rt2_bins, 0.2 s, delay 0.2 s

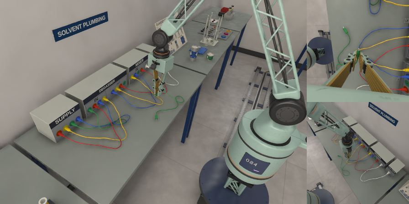R 108 -633 919, 1 1 -100, -16 -99 -1, 12. Camera 959 -192 1651, -67 -37 -65, -52 85 5

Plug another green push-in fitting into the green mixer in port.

0 102 99 128 129 128 73 255
